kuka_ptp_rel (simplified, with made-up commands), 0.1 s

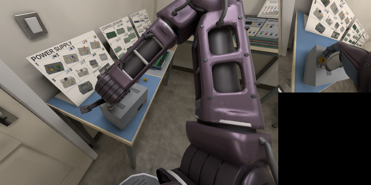R joints 135 30 -131 139 67 -64 116, 407 -78 130, -1 0 -100, 100 -8 -1, 16, tips 12 25 104, 21 53 105, 5 54 105, -8 34 50, -18 33 45. Torso joints 600. Base. Head -31 46. Camera 120 -43 483, 60 -36 -72, -51 -86 0

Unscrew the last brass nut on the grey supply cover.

PTP_REL {A1 -1.70, A2 4.93, A3 1.04, A4 -1.14, A5 1.22, A6 5.86, A7 -15.05}
GRIP(1.6)
